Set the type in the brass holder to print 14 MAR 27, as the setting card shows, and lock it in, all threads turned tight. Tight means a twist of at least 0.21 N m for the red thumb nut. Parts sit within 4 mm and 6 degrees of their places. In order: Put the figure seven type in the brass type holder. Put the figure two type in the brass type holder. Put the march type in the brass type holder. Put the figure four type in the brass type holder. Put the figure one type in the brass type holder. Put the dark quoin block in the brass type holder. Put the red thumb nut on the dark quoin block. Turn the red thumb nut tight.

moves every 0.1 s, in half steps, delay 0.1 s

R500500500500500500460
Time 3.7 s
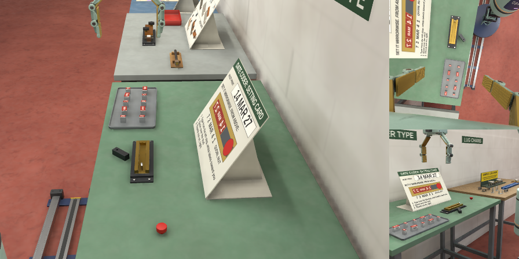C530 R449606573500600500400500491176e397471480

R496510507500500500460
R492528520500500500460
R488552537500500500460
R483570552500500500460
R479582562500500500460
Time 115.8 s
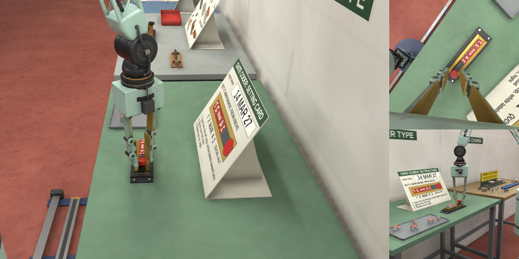C530 R464674503500600500576500565037e429480473

R500500500500418500500
R500500500500418500500
R500500500500418500500
R500500500500418500500
R500500500499418499500
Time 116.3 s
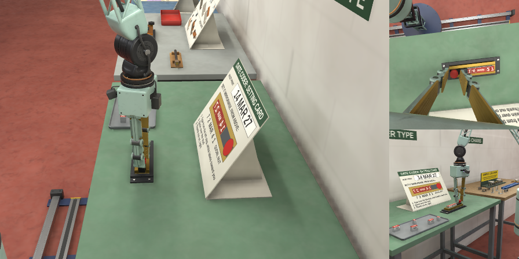C530 R464674503500600500509500600037e429480473

R500500500499418499500
R500500500500418500500
R500500500499418501500
R500500500500418500500
R500500500500420500500
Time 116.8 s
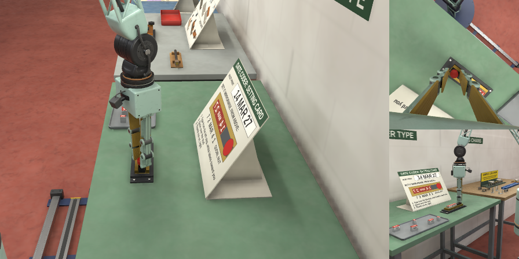C530 R464674503500600500436500577037e429480473

R501500499500420500500
R500500500500418500500
R500500500500418500500
R500500500500418500500
R500500500500418500500
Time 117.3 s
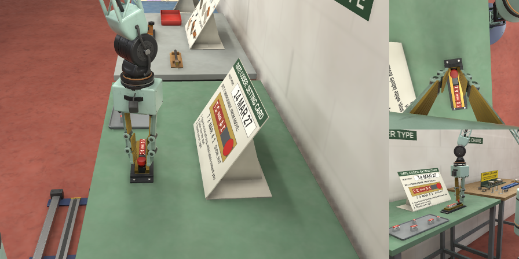C530 R464674503500600500402500518037e429480473

R500500500500418500500
R500500500500420500500
R500500500500420500500
R500500500500418500500
R500500500500418500500
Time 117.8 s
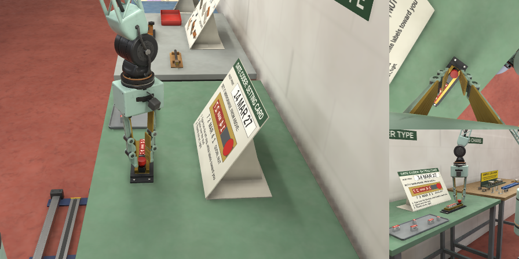C530 R464674503500600500421500438037e429480473

R500500500500418500500
R500500500500418500500
R500500500500424500500
R500500500500454500500
R500500500500484500500
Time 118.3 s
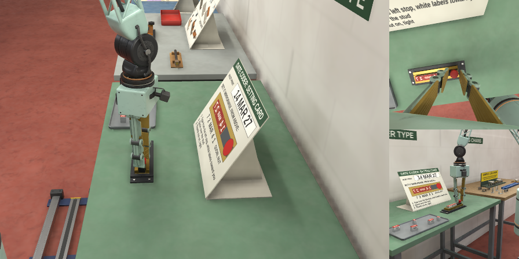C530 R464674503500600500486500401037e429480473

hold
R500500500
R500500500500502500481
hold
R500500500
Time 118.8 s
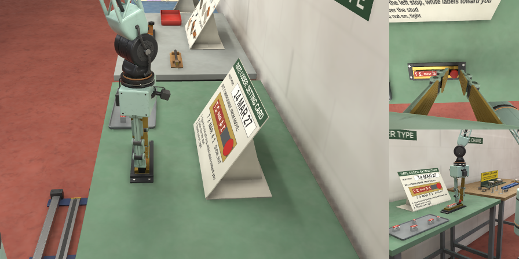C530 R464674503500600500492500400035e429480473

hold
hold
hold
R500498500500504500500
R500498500500534500500
R500498500500566500500
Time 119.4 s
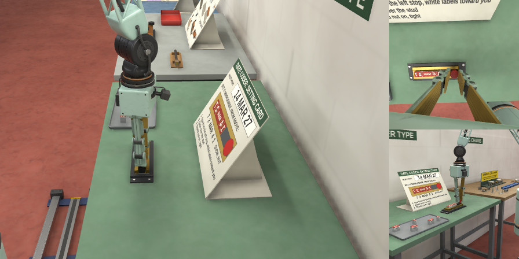C530 R464674503500600500491500400026e429480473

R500498500500580500500
R500500500500582500500
R500500500500582500500
R500498500500582500500
R500498500500582500500
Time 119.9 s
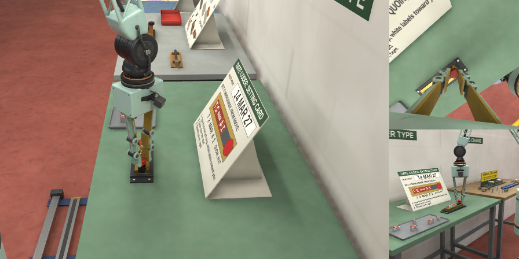C530 R464674503500600500429500430026e430480473

R500498500500582500500
R500498500500582500500
R500498500500582500500
R500498500500582500500
R500498500500582500500
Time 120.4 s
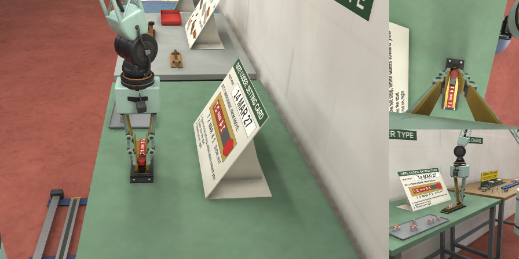C530 R464674503500600500400500500026e429480473

R500498500500582500500
R500498500500582500500
R500498500500582500500
R500498500500582500500
R500498500500582500500
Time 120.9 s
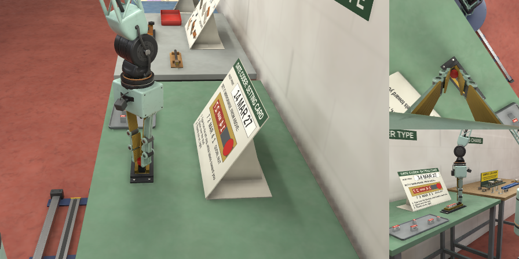C530 R464674503500600500429500570026e429480473

R500498500500582500500
R500498500500582500500
R500498500500582500500
R500498500500582500500
R500498500500574500500
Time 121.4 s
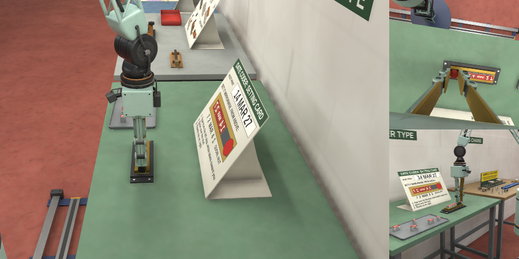C530 R464674503500600500498500600026e429480473

R500498500500560500500
R500498500500548500500
R500498500500542500500
R500498500500542500500
R500498500500542500500
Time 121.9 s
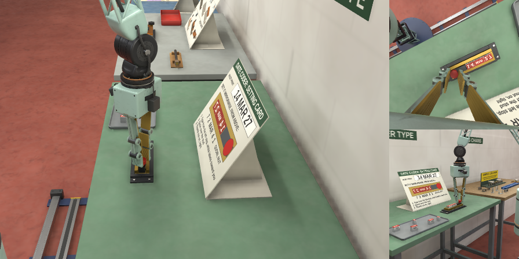C530 R464674503500600500551500586026e429480473

R500498500500536500500
R500498500500526500500
R500498500500518500500
R500498500500516500500
R500498500500516500500
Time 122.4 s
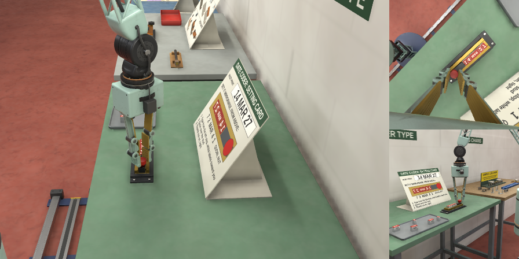C530 R464674503500600500573500568026e429481473

R500498500500514500500
R500498500500514500500
R500498500500516500500
R501498499500516500500
R501498499500516500500
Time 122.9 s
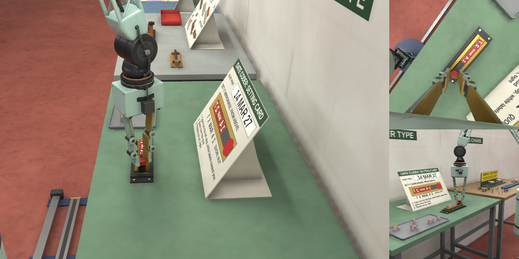C530 R464674503500600500581500558026e429481473

R500498500500516500500
R500500500500498500500
hold
hold
hold
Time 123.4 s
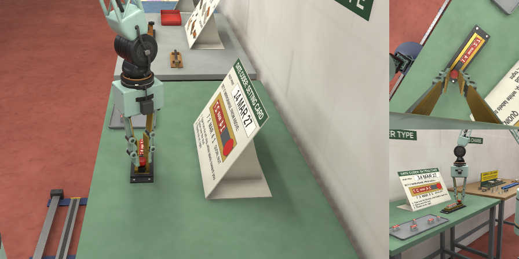C530 R464674503500600500584500554026e430481473

hold
R500500500500508500500
R500500500500518500500
R500500500500524500500
R500500500500524500500
R500500500500518500500
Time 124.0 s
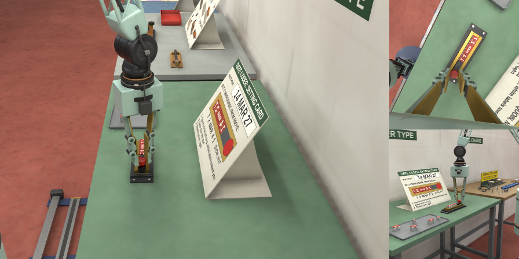C530 R464674503500600500590500544026e430480473

hold
hold
R501500499500502500534
hold
hold
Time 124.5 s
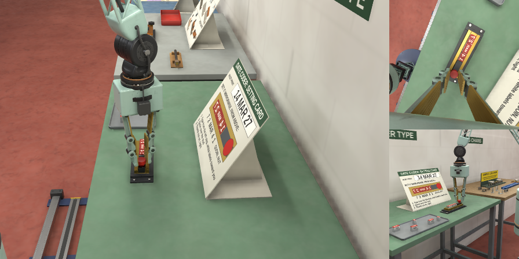C530 R464674503500600500592500540033e430480473

hold
hold
hold
R500498500
R500486500
R500468500
